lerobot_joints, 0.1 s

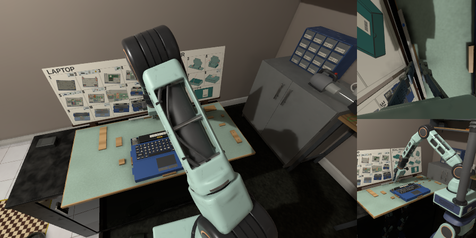R joints -22 46 -14 98 27 11 76, 668 107 46, 47 2 -88, -88 -5 -47, 18. Torso joints 409. Base. Camera -2 117 686, 68 -16 -72, -23 -97 0
{"j1.pos": -21.9, "j2.pos": 46.4, "j3.pos": -14.5, "j4.pos": 97.7, "j5.pos": 27.5, "j6.pos": 10.6, "j7.pos": 75.6, "grip.pos": 13, "t1.pos": 409.1, "forward.pos": 0.0, "left.pos": 0.0, "turn_left.pos": 0.0}

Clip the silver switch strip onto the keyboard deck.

{"j1.pos": -21.2, "j2.pos": 46.8, "j3.pos": -13.6, "j4.pos": 97.5, "j5.pos": 27.7, "j6.pos": 9.7, "j7.pos": 75.1, "grip.pos": 13, "t1.pos": 409.1, "forward.pos": 0.0, "left.pos": 0.0, "turn_left.pos": 0.0}
